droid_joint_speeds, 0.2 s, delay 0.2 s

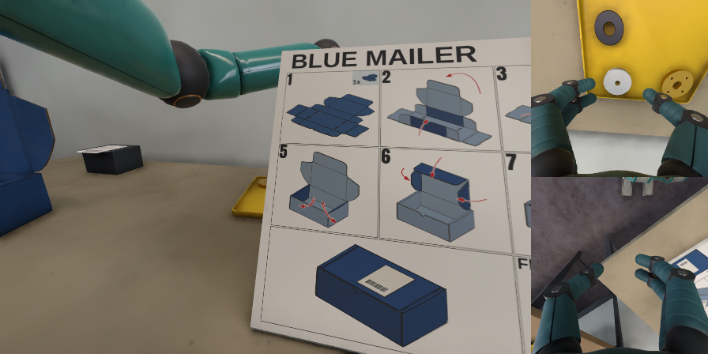R joints 74 105 -42 130 111 -81 -42, 367 -304 942, 0 13 -99, -1 99 13, 44, tips 0 -31 145, 12 30 147, -12 30 146. L joints 79 56 -34 68 67 -102 -32, 611 354 843, 0 2 -100, -61 79 2, 64, tips 0 41 140, 12 -40 141, -12 -40 141. Torso joints 409. Base. Head 46 18. Camera 164 67 981, 66 68 -31, 72 -70 0

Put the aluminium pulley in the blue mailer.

[0.00, 0.00, 0.00, 0.00, 0.00, 0.00, 0.00, 0.65, 0.000, 0.000, 0.000, 0.000, 0.000, 0.000, 0.000, 0.000, 0.000, -0.06, -0.09, -0.03, -0.15, -0.06, 0.15, -0.08, 0.50, 0.000, 0.000, 0.000, 0.000, 0.000, 0.000, 0.000, 0.000, 0.000, 0.000, 0.000, 0.000, 0.00, 0.00, 0.00]
